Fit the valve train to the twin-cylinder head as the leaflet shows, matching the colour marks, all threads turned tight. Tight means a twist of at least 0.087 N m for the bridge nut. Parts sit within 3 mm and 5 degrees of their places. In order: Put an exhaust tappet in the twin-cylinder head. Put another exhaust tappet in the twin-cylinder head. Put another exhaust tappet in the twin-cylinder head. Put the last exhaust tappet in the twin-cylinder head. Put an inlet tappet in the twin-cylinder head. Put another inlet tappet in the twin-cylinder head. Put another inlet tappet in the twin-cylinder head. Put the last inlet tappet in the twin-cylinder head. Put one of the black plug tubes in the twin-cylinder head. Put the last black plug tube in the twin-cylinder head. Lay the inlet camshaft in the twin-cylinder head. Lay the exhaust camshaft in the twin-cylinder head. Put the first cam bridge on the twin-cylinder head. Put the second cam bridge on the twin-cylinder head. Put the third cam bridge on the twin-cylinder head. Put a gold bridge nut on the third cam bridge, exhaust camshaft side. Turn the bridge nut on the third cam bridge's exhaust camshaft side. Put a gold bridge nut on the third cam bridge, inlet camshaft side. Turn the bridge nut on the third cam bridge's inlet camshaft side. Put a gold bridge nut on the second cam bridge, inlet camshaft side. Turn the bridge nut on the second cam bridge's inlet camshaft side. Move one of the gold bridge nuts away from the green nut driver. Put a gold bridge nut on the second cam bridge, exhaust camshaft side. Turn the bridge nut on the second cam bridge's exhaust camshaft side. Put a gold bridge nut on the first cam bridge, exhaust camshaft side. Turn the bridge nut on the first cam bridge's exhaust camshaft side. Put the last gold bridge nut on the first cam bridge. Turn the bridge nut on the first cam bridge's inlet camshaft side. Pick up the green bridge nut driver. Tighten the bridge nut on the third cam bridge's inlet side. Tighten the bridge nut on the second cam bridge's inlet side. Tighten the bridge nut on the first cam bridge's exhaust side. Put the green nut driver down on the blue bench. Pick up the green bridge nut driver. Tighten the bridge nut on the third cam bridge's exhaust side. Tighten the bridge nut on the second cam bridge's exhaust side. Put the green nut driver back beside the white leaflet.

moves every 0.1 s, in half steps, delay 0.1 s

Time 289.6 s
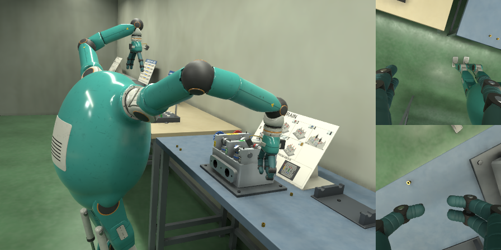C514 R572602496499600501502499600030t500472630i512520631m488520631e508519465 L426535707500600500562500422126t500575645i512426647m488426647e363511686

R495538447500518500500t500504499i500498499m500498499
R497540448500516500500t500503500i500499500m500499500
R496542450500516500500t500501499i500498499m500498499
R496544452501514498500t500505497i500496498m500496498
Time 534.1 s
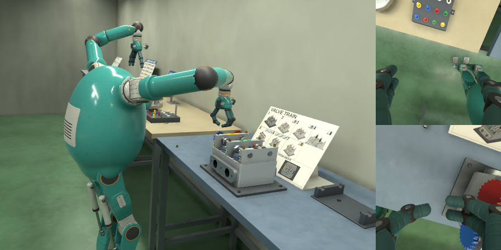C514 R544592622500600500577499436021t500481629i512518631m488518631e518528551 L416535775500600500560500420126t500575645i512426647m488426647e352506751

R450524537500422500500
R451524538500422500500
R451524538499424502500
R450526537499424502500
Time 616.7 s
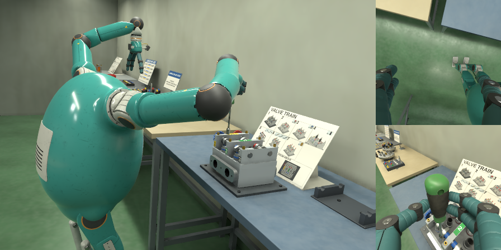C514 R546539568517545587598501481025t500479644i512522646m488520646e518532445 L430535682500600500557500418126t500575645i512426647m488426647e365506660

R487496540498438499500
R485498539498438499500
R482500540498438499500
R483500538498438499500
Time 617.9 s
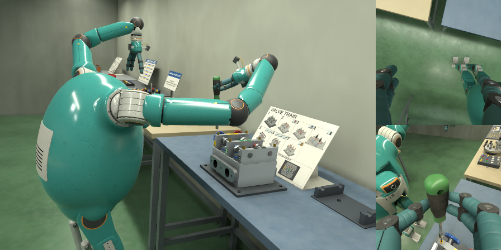C514 R534539588426549547554501584025t500479645i512522646m488520646e542550506 L430535682500600500557500418126t500575645i512426647m488426647e365506660

hold
hold
R507508494
R511516489
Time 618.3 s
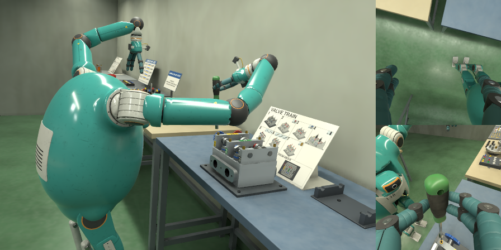C514 R534540587426549546553501585025t500479645i512522646m488520646e542549507 L430535682500600500557500418126t500575645i512426647m488426647e365506660

R507514492t500526489i500476490m500479492
R503508497
R500504500
R500502500
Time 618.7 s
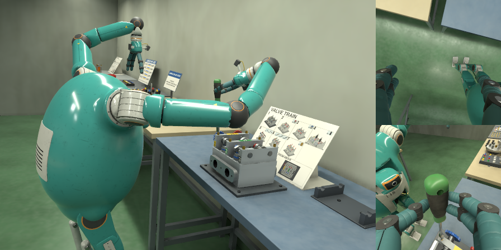C514 R535543586426549546554501584025t500478645i512521646m488519646e542551506 L430535682500600500557500418126t500575645i512426647m488426647e365506660

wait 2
R500500500
R500502500
R500504500
R500504500
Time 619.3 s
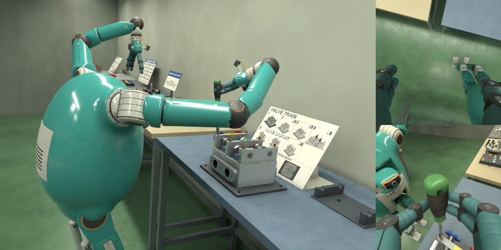C514 R535543586426549546554501584025t500478645i512521646m488519646e542551506 L430535682500600500557500418126t500575645i512426647m488426647e365506660

hold
R503502499
R505502498
R506502496
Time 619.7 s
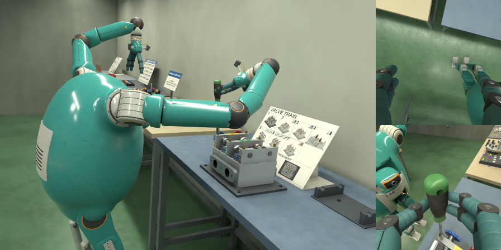C514 R536543586426549546554501584025t500478645i512521646m488519646e542552506 L430535682500600500557500418126t500575645i512426647m488426647e365506660

R506500496
R508500497
R506500496498504499500
R504502495498514499500
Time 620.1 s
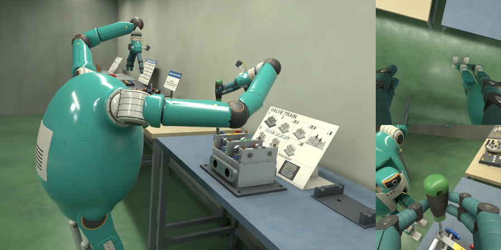C514 R537543585426549546554501584025t500478645i512521646m488519646e542551506 L430535682500600500557500418126t500575645i512426647m488426647e365506660

R503500497500522500500
R501500496500528500500
R501500498500534500500
R498500499501534498500
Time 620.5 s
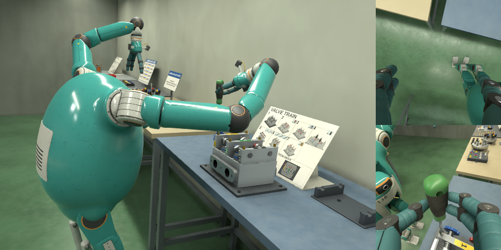C514 R538543585436549559568501573025t500478645i512521646m488519646e542553498 L430535682500600500557500418126t500575645i512426647m488426647e365506660

R498498499501534498500
R499498497500534500500
R499498497500534500500
R500500500500534500500
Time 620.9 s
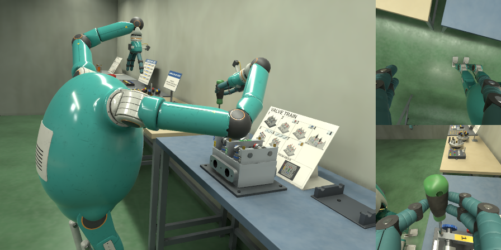C514 R538543585454549573585501553025t500478645i512521646m488519646e541555485 L430535682500600500557500418126t500575645i512426647m488426647e365506660

R500502500500534500500
R498502499500534500500
R498502499500534500500
R498502499500534500500
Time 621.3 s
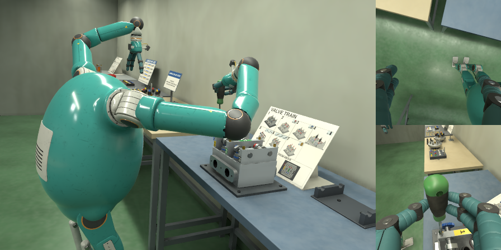C514 R538543585474549583596501529025t500478645i512521646m488519646e538553475 L430535682500600500557500418126t500575645i512426647m488426647e365506660

R500502500498532499500
R500502500498534499500
R500502500500534500500
R498502499500534500500
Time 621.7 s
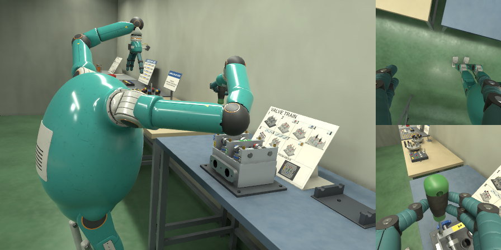C514 R538543585496549587600501504025t500478645i512521646m488519646e535547468 L430535682500600500557500418126t500575645i512426647m488426647e365506660

R498500499498534499500
R498500499498534499500
R500500500500534500500
R500500500500534500500
